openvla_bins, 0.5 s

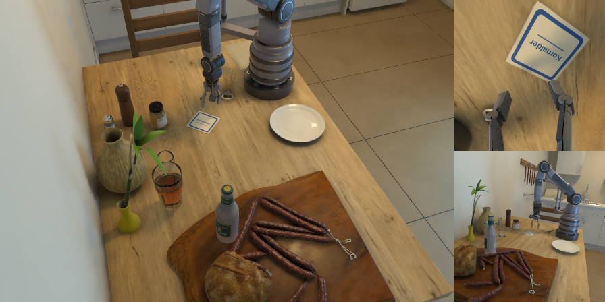R -58 -177 1442, -7 55 83, -95 23 -22, 48. Camera 1033, 0 -66 -75

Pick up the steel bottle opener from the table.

159 87 169 180 159 170 134
